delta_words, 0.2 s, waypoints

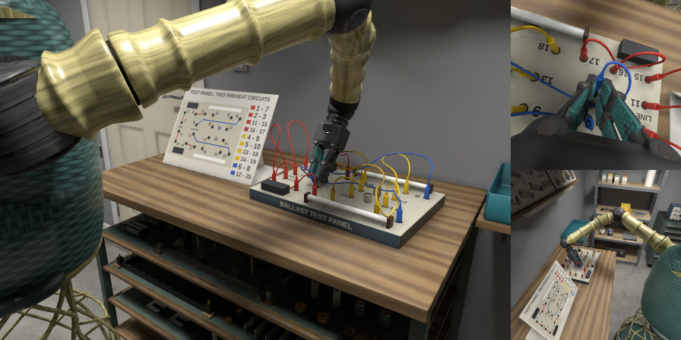R 170 371 1029, -36 85 -38, -73 0 69, 11. Base. Camera 441, -1 33 95, 100 2 0

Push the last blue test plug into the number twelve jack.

R right 1 down 2 ccw 1 close 11 B500500500
